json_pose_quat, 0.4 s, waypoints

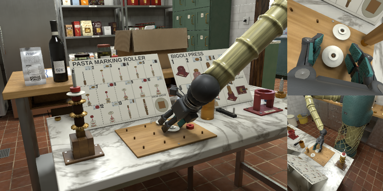R 762 134 30, 64 30 -71, 43 -90 0, 65. Camera -57 331 373, 96 -11 -27, -13 -99 -4
{"arm": {"position": [0.762, 0.134, 0.030], "rotation": [0.082, -0.901, -0.204, -0.374], "gripper": 0.065}}

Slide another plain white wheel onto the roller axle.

{"arm": {"rotation": [0.083, -0.900, -0.203, -0.375], "gripper": 0.045}}
